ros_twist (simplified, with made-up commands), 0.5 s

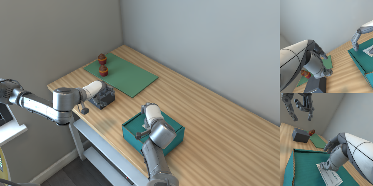R 666 83 127, 10 51 -86, 43 75 50, 40, tips 14 22 135, 25 79 135, 6 78 135, -12 79 131. L 562 220 201, 47 7 -88, -85 -24 -47, 24, tips 14 -23 135, 17 -79 136, 7 -47 80, -11 -44 71. Base. Camera 244 -537 966, 40 62 -67, 82 -57 -3

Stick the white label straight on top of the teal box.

right_twist: {linear: {x: -0.003, y: 0.008, z: 0.001}, angular: {x: 0.00, y: 0.00, z: 0.00}}
right_gripper: {position: 0.044}
right_thumb: {thumb_x: -0.002, thumb_y: 0.000, thumb_z: -0.001}
right_index: {index_x: 0.000, index_y: 0.003, index_z: 0.000}
right_middle: {middle_x: 0.000, middle_y: 0.002, middle_z: 0.001}
right_ring: {ring_x: 0.000, ring_y: 0.002, ring_z: 0.000}
left_twist: {linear: {x: 0.000, y: 0.001, z: 0.000}, angular: {x: 0.00, y: 0.00, z: 0.00}}
left_gripper: {position: 0.024}
left_thumb: {thumb_x: 0.000, thumb_y: 0.000, thumb_z: 0.000}
left_index: {index_x: 0.000, index_y: 0.000, index_z: 0.000}
left_middle: {middle_x: 0.000, middle_y: 0.000, middle_z: 0.000}
left_ring: {ring_x: 0.000, ring_y: 0.000, ring_z: 0.000}
cmd_vel: {linear: {x: 0.000, y: 0.000}, angular: {z: 0.000}}
